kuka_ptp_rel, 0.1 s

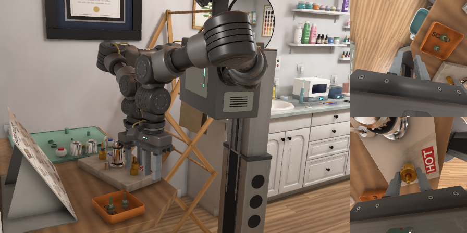R joints 92 -12 -108 97 -71 0 89, 388 67 75, 0 0 -100, -94 -35 0, 36. L joints 118 53 -128 128 -68 4 6, 409 359 161, 0 0 -100, 43 -90 0, 28. Torso joints 787. Base. Camera 662 1221 550, -34 -91 -24, -94 34 3

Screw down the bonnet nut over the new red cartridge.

R: PTP_REL {A1 0.32, A2 -0.12, A3 -0.32, A4 0.12, A5 0.38, A6 0.18, A7 11.75}
R: GRIP(25.8)
L: PTP_REL {A1 0.07, A2 0.02, A3 0.02, A4 0.06, A5 -0.04, A6 0.04, A7 0.05}
L: GRIP(28.4)
